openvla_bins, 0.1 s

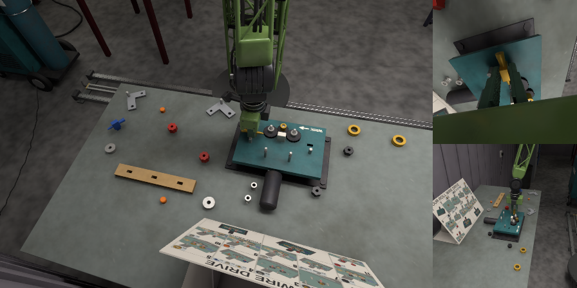R 110 -33 881, 10 53 84, 27 -83 49, 18. Base. Camera 1648, -10 -53 -84

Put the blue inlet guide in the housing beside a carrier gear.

128 127 127 128 128 128 69 128 128 128
